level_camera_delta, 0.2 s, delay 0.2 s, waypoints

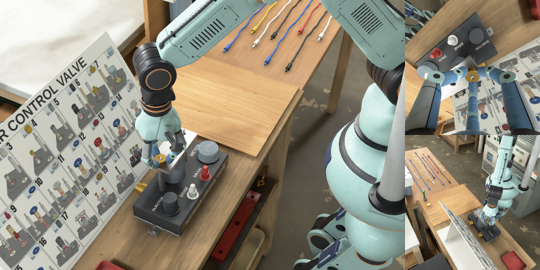R -86 907 837, 0 100 0, -100 0 3, 20, tips 0 -18 146, 16 9 146, -16 10 146. Base. Camera 1067, 1 71 71, 100 -1 0

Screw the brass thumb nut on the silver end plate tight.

R500500501500596500485t500518491i480488487m520483487 B500500500
